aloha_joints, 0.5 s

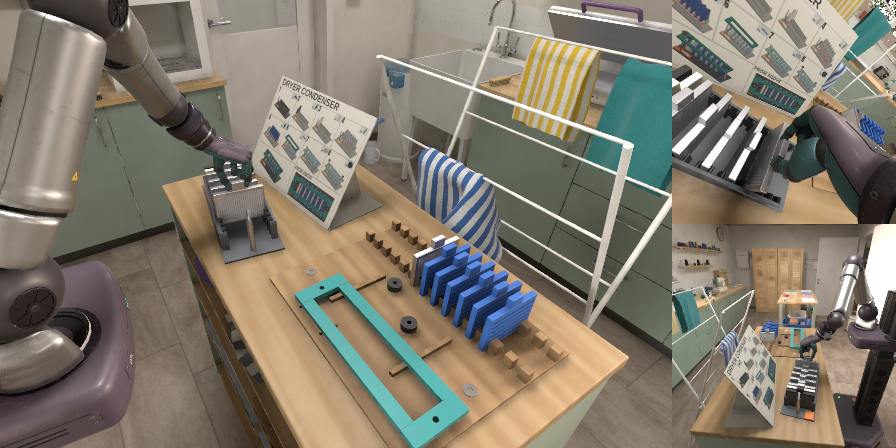R joints -36 36 28 100 -69 51 108, 421 383 137, -1 0 -100, 100 -8 -1, 13, tips 15 27 124, 15 66 125, 7 44 63, -10 42 56, -22 41 51. Torso joints 792. Base. Camera 257 -480 639, 35 72 -59, 90 -44 0
[-0.620, 0.623, 0.485, 1.739, -1.199, 0.896, 1.892, 0.14, 0.015, 0.027, 0.124, 0.015, 0.066, 0.125, 0.007, 0.044, 0.063, -0.010, 0.042, 0.056, -0.022, 0.041, 0.051, 0.792, 0.000, 0.000, 0.000]

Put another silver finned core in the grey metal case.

[-0.632, 0.679, 0.468, 1.753, -1.271, 0.870, 1.973, 0.00, 0.016, 0.044, 0.120, 0.018, 0.049, 0.119, 0.007, 0.044, 0.063, -0.010, 0.043, 0.056, -0.021, 0.041, 0.052, 0.792, 0.000, 0.000, 0.000]
